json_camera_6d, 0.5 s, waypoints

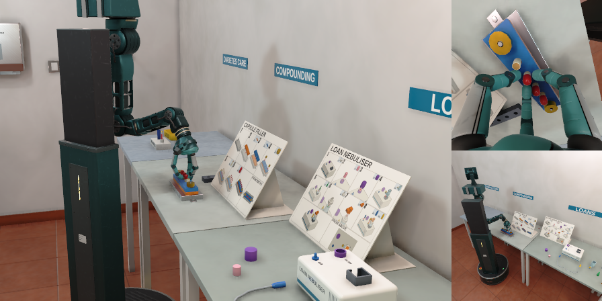R -155 98 2088, 0 97 23, -70 -17 69, 23, tips 0 -20 152, 17 10 152, -17 10 152. Base. Camera 655, 0 -97 -23
{"arm": {"position": [-0.155, 0.098, 2.088], "rotation": [-0.709, 0.167, -0.685, -0.705, -0.165, 0.690], "gripper": 0.023, "thumb": [0.000, -0.020, 0.152], "index": [0.017, 0.010, 0.152], "middle": [-0.017, 0.010, 0.152]}, "base": [0.000, 0.000, 0.000]}

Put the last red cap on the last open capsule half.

{"arm": {"position": [-0.155, 0.063, 2.079], "rotation": [-0.709, 0.167, -0.685, -0.705, -0.165, 0.690], "gripper": 0.024, "thumb": [0.000, -0.021, 0.152], "index": [0.018, 0.010, 0.152], "middle": [-0.016, 0.010, 0.152]}, "base": [0.000, 0.000, 0.000]}
